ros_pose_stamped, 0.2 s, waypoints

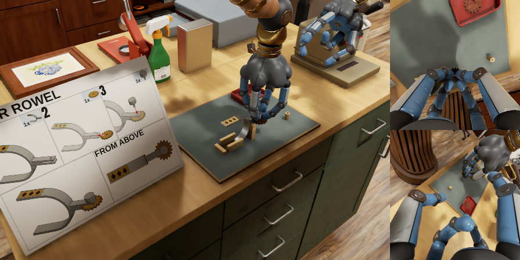R 594 -386 1074, -13 71 -70, 98 18 0, 65, tips 0 -42 179, 109 0 179, 0 42 179, 26 0 113. L 552 -149 981, 0 0 -100, 47 -88 0, 15, tips 0 17 178, 17 0 179, 0 -18 178, -17 0 179. Camera -65 438 1572, 67 -41 -62, -51 -86 0
right_pose: {position: {x: 0.5939, y: -0.3855, z: 1.0739}, orientation: {x: -0.591, y: -0.707, z: -0.249, w: 0.299}}
right_gripper: {position: 0.0645}
right_thumb: {thumb_x: 0.0000, thumb_y: -0.0424, thumb_z: 0.1787}
right_index: {index_x: 0.1095, index_y: 0.0000, index_z: 0.1790}
right_middle: {middle_x: 0.0005, middle_y: 0.0417, middle_z: 0.1791}
right_ring: {ring_x: 0.0258, ring_y: 0.0000, ring_z: 0.1130}
left_pose: {position: {x: 0.5518, y: -0.1488, z: 0.9806}, orientation: {x: -0.970, y: -0.245, z: -0.001, w: 0.001}}
left_gripper: {position: 0.0151}
left_thumb: {thumb_x: 0.0000, thumb_y: 0.0171, thumb_z: 0.1784}
left_index: {index_x: 0.0173, index_y: -0.0003, index_z: 0.1790}
left_middle: {middle_x: 0.0001, middle_y: -0.0175, middle_z: 0.1780}
left_ring: {ring_x: -0.0174, ring_y: 0.0001, ring_z: 0.1785}

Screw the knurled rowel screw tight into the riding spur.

right_pose: {position: {x: 0.5941, y: -0.3860, z: 1.0737}, orientation: {x: -0.593, y: -0.704, z: -0.251, w: 0.300}}
right_gripper: {position: 0.0647}
right_thumb: {thumb_x: 0.0000, thumb_y: -0.0428, thumb_z: 0.1791}
right_index: {index_x: 0.1094, index_y: 0.0000, index_z: 0.1790}
right_middle: {middle_x: 0.0005, middle_y: 0.0420, middle_z: 0.1792}
right_ring: {ring_x: 0.0258, ring_y: 0.0000, ring_z: 0.1135}
left_pose: {position: {x: 0.5511, y: -0.1486, z: 0.9804}, orientation: {x: -0.982, y: -0.187, z: 0.004, w: -0.002}}
left_gripper: {position: 0.0008}
left_thumb: {thumb_x: -0.0010, thumb_y: 0.0082, thumb_z: 0.1734}
left_index: {index_x: 0.0051, index_y: 0.0020, index_z: 0.1726}
left_middle: {middle_x: 0.0008, middle_y: -0.0071, middle_z: 0.1725}
left_ring: {ring_x: -0.0046, ring_y: 0.0004, ring_z: 0.1716}
